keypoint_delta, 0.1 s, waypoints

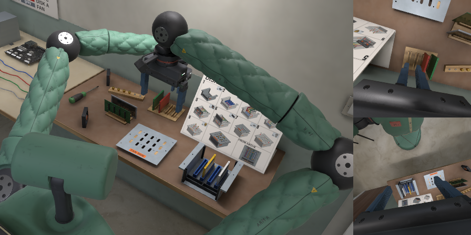R 28 551 784, 0 100 0, -83 0 56, 110. L 109 871 1329, -2 100 -5, -89 1 46, 18. Base. Camera 1034, 8 61 79, 99 -13 0

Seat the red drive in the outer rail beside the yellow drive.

R500500500500500500500499500 L464523558498500498498501498 B500500501
